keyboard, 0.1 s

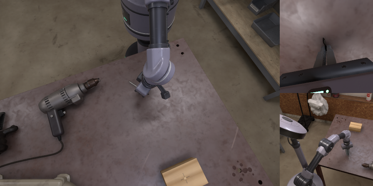R 6 668 261, -18 97 13, -58 0 -82, 6. Camera 683, -1 94 34, 100 1 0

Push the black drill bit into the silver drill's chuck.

> a1 r10 x6
